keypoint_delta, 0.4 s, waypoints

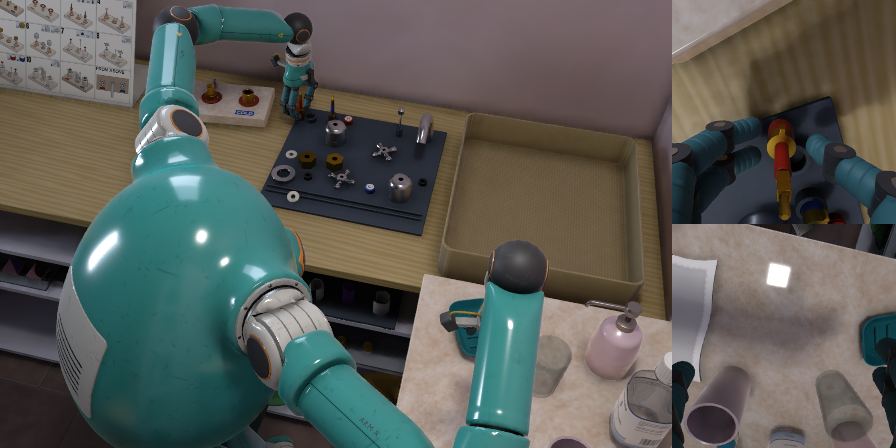R 235 932 583, 0 100 0, -1 0 100, 126, tips 0 -75 146, 12 74 147, -12 74 147. L -75 1145 1480, 1 100 4, 60 -4 80, 32, tips 0 25 145, 12 -24 146, -12 -24 147. Base. Camera 1187, 1 73 68, 100 -1 0

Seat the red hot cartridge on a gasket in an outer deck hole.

R500500500t500500500i500500500m500500500 L500499499495501492507500508t500496500i500505500m500505500 B500500500
